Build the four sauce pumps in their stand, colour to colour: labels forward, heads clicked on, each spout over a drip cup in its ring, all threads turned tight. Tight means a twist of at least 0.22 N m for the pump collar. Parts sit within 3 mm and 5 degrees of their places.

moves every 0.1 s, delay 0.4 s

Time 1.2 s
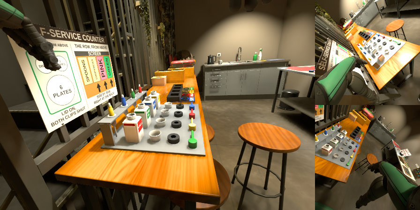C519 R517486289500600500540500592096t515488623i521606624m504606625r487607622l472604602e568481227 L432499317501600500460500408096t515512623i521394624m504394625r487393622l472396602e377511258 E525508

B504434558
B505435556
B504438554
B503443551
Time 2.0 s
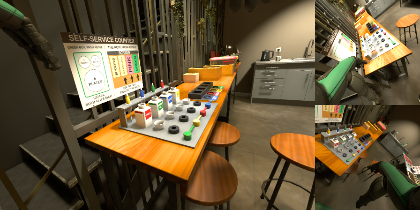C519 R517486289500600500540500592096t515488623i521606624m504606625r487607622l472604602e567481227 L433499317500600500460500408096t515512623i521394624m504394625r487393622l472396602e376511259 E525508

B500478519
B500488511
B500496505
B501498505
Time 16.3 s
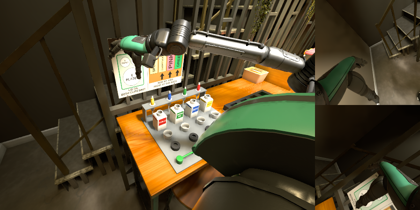C536 R473549367469588535421455542096t515488623i523606624m506606625r490540566l479539560e590526316 L373498220501600500571500430096t515512623i521394624m504394625r487393622l472396602e416502142 E455536

R524514490489513492500e500484491
R517510492491510494500e499488494
R511506495494506496500e499493497
R506503498498503497500e499497499
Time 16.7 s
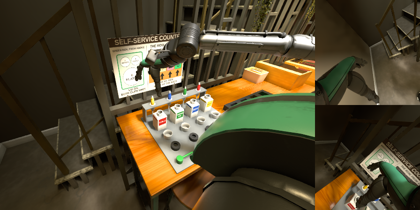C536 R491563362491599511434486574096t515488623i523606624m506606625r490540566l479539560e592516309 L373498220501600500571500430096t515512623i521394624m504394625r487393622l472396602e416502142 E455536

hold
R500500500500500500500
hold
hold
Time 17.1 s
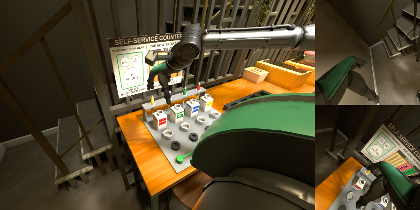C536 R498567359499600500444499583096t515488623i523606624m506606625r490540566l479539560e592513308 L373498220501600500571500430096t515512623i521394624m504394625r487393622l472396602e416502142 E455536

R499499506500501500500t500504501i500493501m500496500
R497499513500502500500t500510501i500487501m500490500
R494505524500503500500t500511501i500486501m500488500
R492513533500504500500t500512500i501489500m500488500
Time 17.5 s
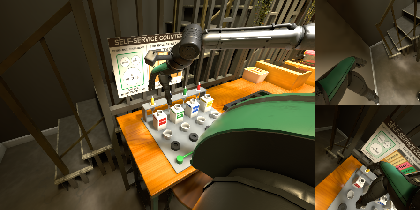C536 R498567359500600500444500583096t515488623i523606624m506606625r490540566l479539560e592513307 L373498220501600500571500430096t515512623i521394624m504394625r487393622l472396602e416502142 E455536

R491520539500505500500t500512500i501489500m500488500
R490523542500505500500t500512500i500489500m500488500
R490525542500505500500t500513500i500489500m500488500
R491525541501506501500t500512500i500488500m500488500
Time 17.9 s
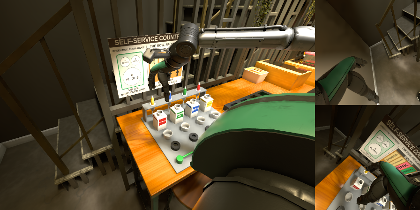C536 R497567364500600500447500585083t515497624i523593626m506597625r490540566l479539560e590515312 L373498220500600500571500430096t515512623i521394624m504394625r487393622l472396602e416502142 E455536

R492525537501506501500t500510500i500495500m500488500
R493524531501505500500t500509500i500494500m500495500
R494519522t500502500m500495500
R496514513501501500500t500503500
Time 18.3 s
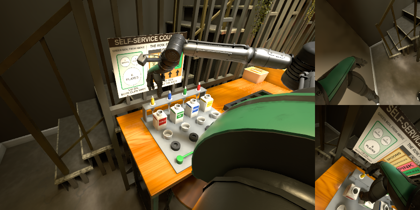C536 R493577381500600499453501588054t515512624i524579626m506582625r490540566l479539560e583531325 L373498220500600500571500430096t515512623i521394624m504394625r487393622l472396602e416502142 E455536

R499507506t500504499i500497499m500496499
Rt501515497i499492498m500493498r500501498l500500498
Rt500502500i500499500m500499500r500501500l501500500
Rt500497501i500503501m500502501
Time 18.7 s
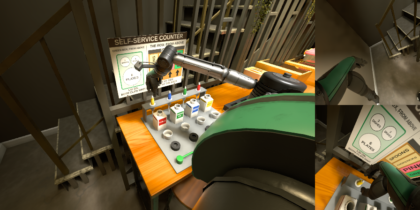C536 R490587394499600499459501591033t515522624i524570626m506572625r490540566l479539560e574549331 L373498220500600500571500430096t515512623i521394624m504394625r487393622l472396602e416502142 E455536

R499501500r500500501l500500501
R500508500i500502500
R500516500500501499500
R500520500
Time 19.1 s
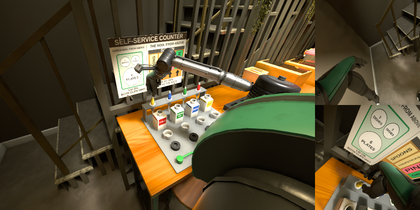C536 R489588396499600500459500591021t516530623i524566625m506566625r490540565l479539559e573550331 L373498220500600500571500430096t515512623i521394624m504394625r487393622l472396602e416502142 E455536

R500520500501501500500t500503500i500497500m500497500
R500517500t500506500i500495500m500495500
R500512500m500495500
R500506500t500505500i500495500m500495500
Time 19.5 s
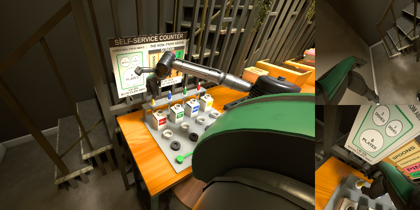C536 R489592396499600500460500592029t515525624i524569625m506569625r490540566l478539560e573551331 L373498220501600500571500430096t515512623i521394624m504394625r487393622l472396602e416502142 E455536

Rt500504500i500495500m500495500
Rt500504500i500495500m500495500
Rt500499500i500495500m500495500
Ri500495500m500497500
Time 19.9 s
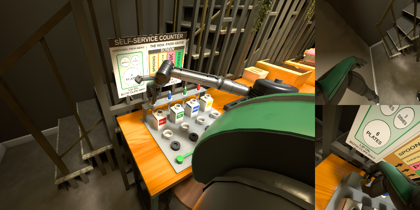C536 R489600396500600500461500592019t515530624i524564625m506564625r490540566l478539560e573553330 L373498220501600500571500430096t515512623i521394624m504394625r487393622l472396602e416502142 E455536

Rt500505499i500499500m500498499
Rt501513497i499498499m500497498r500500498l501500498
Rt501516495i499497498m500496497r500500497e501493501
Rt501513496i499495498m500495497r500500497l501500497e501488502
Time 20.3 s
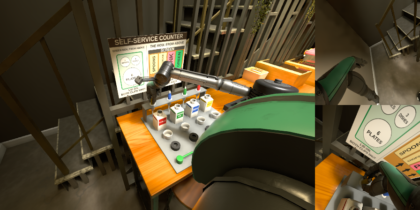C536 R489600396499600500461499592013t515532625i524560626m506559626r490540566l478539560e574553330 L373498220501600500571500430096t515512623i521394624m504394625r487393622l472396602e416502142 E455536

Rt501513496i499493498m500493497r500500497
Rr500500497l501500497e501491501
Rr500500497
Re500493501
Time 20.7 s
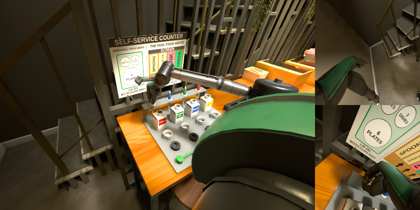C536 R489600396500600500460499592010t516534624i524559626m506559625r490540564l479539558e574552331 L373498220501600500571500430096t515512623i521394624m504394625r487393622l472396602e416502142 E455536

Rr500500497l500500498
hold
hold
Rr500501498l500501498
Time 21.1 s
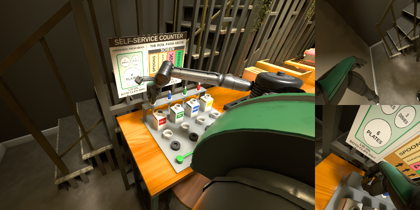C536 R489599396500600501461499592009t516534624i524559626m507559625r490540561l479539555e574548331 L373498219501600500571500430096t515512623i521394624m504394625r487393622l472396602e416502142 E455536

hold
R500497500
R500493500r499501499l500501499
R500485500
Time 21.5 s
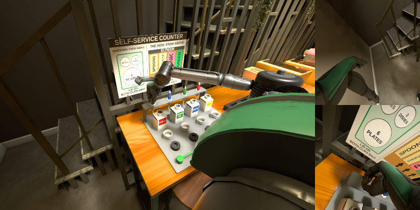C536 R489600396499600500461499592009t516534624i524559626m507559625r490540558l479539553e574547331 L373498220501600500571500430096t515512623i521394624m504394625r487393622l472396602e416502142 E455536

R500475500
R500464500r500502499l500501500
R500456500
R503458500
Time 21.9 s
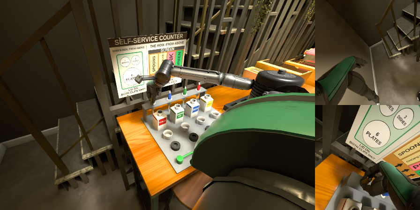C536 R489598396500600500461500592009t516534624i524559626m507559625r490541556l478541551e574547331 L373498220501600500571500430096t515512623i521394624m504394625r487393622l472396602e416502142 E455536

R508467501
R519478505
R533487509
R544492511
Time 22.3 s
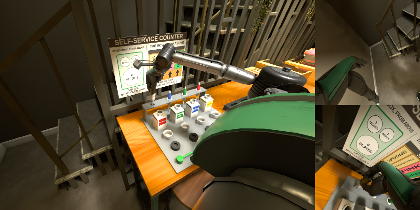C536 R489582396499600501460499592009t516534624i524559626m507559625r490543556l478542551e574545332 L373498220501600500571500430096t515512623i521394624m504394625r487393622l472396602e416502142 E455536

R549494512500500501500
R550495512
R551497513
R550497513t501514496i498492497m499492497e515482479
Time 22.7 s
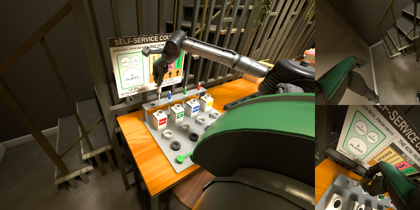C536 R500574399500600501460499592009t516534624i524559626m507559625r490543556l478542551e578540329 L373498220501600500571500430096t515512623i521394624m504394625r487393622l472396602e417502142 E455536

R550497513500500501500e512487482
R551498513e510492485
R552499513t502515495m500493497
R551499513
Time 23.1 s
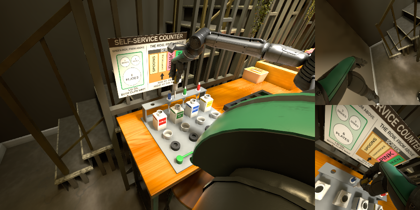C536 R521572405499600501461499592009t516534624i524559626m506559625r490543556l478542551e587527319 L373498220501600500571500430096t515512623i521394624m504394625r487393622l472396602e416502142 E455536

R551500512501500500500
R548501512
R545502511
R536503509
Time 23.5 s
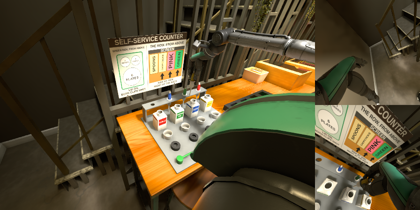C536 R543571410497600501460498592009t516534624i524558625m506558625r490543556l478542551e592523313 L373498220501600500571500430096t515512623i521394624m504394625r487393622l472396602e416502142 E455536

R524505506500500500500
R513504503
R505502501t500510497i499495498m500495498
hold
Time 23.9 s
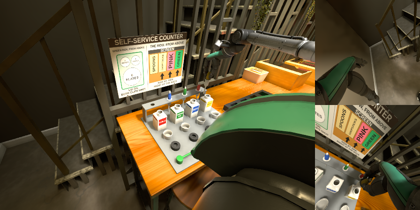C536 R563572415497600502460497592009t516534624i524558625m506558625r490543556l478542551e593524311 L373498220501600500571500430096t515512623i521394624m504394625r487393622l472396602e416502142 E455536

hold
hold
hold
R499505501500500498500
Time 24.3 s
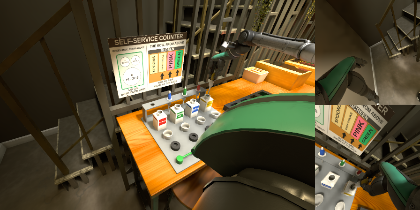C536 R568573417497600502460497592010t516534624i524559625m506559626r490543556l478542551e593525312 L373498220501600500571500430096t515512623i521394624m504394625r487393622l472396602e416502142 E455536

R498512501500499497500
R498523501
R499531501500500499500t500512497i499494498
R500536500
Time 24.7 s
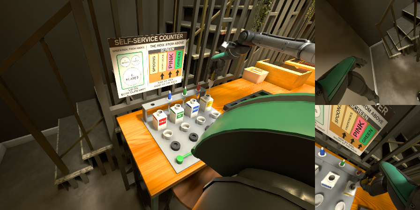C536 R568574417497600502460497592010t516534624i524559625m506559626r490543556l478542551e593525312 L373498220501600500571500430096t515512623i521394624m504394625r487393622l472396602e416502142 E455536

R500536500t501512496
R500531500t501513496m500494497
R500524499t501510497i499495498m500495498
R500516499t500503499i500498499m500498499
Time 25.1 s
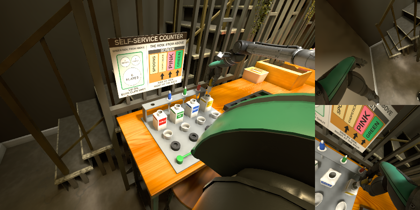C536 R568584417500600502460498592010t516534625i524559625m506559626r490543556l478542551e593527313 L373498220501600500571500430096t515512623i521394624m504394625r487393622l472396602e416502142 E455536

R500510500t500499500i500501500m500501500
R500505500t500499500i500501500
Rt500498500i500502500m500502500
Rt500498500i500503500m500503500
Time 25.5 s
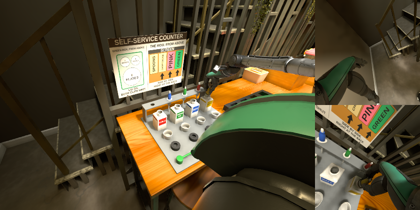C536 R568597417500600502460499592010t516534625i524559625m507559626r490543556l478542551e592529314 L373498220501600500571500430096t515512623i521394624m504394625r487393622l472396602e416502142 E455536

Rt500494500i500506500m500506500r500499501l500499501
Rt500495500r500499502l500500503
R500495500t500497500i499503500r500498506l500499503
R500487500t500501500i499500500m500500499r500499504l501498506
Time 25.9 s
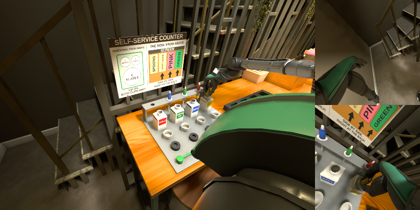C536 R568599417500600502460498592014t516531625i524561625m507561626r490543556l478542551e592529315 L373498220501600500571500430096t515512623i521394624m504394625r487393622l472396602e416502142 E455536

R499478502500502500500t500497500i500503500m500503500r500497504
R496469506499505500500i500503500r500498503l500500503
R492470514499507500500m500503500r500499503l500500502
R487479525500507500500t500499500
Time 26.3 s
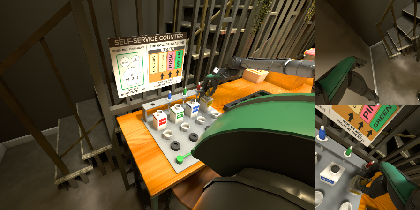C536 R568598417500600502460499592024t515527625i524566625m507566626r490541560l478541554e592529315 L373498220501600500571500430096t515512623i521394624m504394625r487393622l472396602e416502142 E455536

R483492532500507501500r500500502
R482502533500507501500r500501502l501500501
R486509527500506500500
R491511517
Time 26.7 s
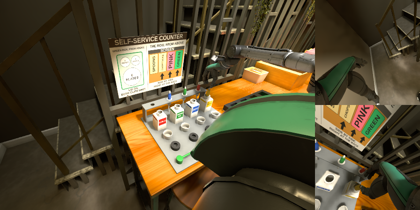C536 R565585423500600501468499595030t515524625i524569625m507569625r490539564l478539559e589530318 L373498220500600500571500430096t515512623i521394624m504394625r487393622l472396602e416502142 E455536

R496507507
R499502502500501500500
R500500500
hold
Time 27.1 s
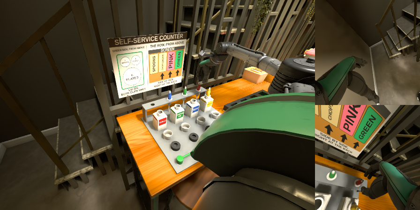C536 R559587433499600500475500597030t515524625i524569625m507569625r490540566l479539560e581537326 L373498220501600500571500430096t515512623i521394624m504394625r487393622l472396602e416502141 E455536

hold
R500505500
R500513500
R500519500501500500500
